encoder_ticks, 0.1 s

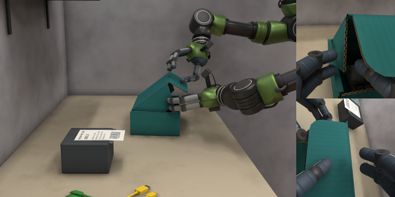R joints -8 -21 120 33 -94 -22, 397 -29 179, 53 72 -46, 64 1 77, 36, tips 0 -27 145, 12 27 146, -12 26 146. L joints -15 -30 94 106 -41 -20, 406 67 104, 95 -23 -23, -23 -97 0, 23, tips 0 21 146, 12 -19 146, -12 -19 146. Torso joints 738. Base. Camera 381 1118 363, 10 -97 -23, -100 -10 0
1962,1812,3414,2419,976,1793,36,0,-27,145,12,27,146,-12,26,146,1880,1704,3123,3251,1586,1821,23,0,21,146,12,-19,146,-12,-19,146,738,0,0,2048

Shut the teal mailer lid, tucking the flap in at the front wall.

1962,1813,3407,2418,982,1790,38,0,-29,145,12,27,147,-12,27,146,1770,1636,3206,3271,1742,1893,15,0,16,146,12,-15,147,-12,-16,146,738,0,0,2048
